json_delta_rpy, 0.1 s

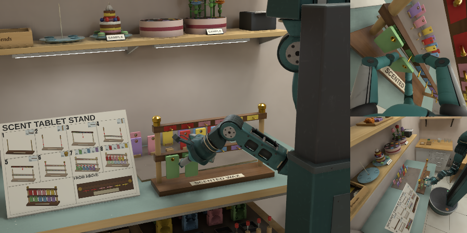R 365 206 126, 87 -1 -49, 24 -87 44, 44, tips 0 -33 152, 21 12 150, -29 17 152. Base. Camera -935 697 667, 91 -31 -28, -33 -94 -3

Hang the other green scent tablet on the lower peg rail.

{"arm": {"position": {"x": 3.9, "y": -0.2, "z": -2.3}, "grip": 0.20}}
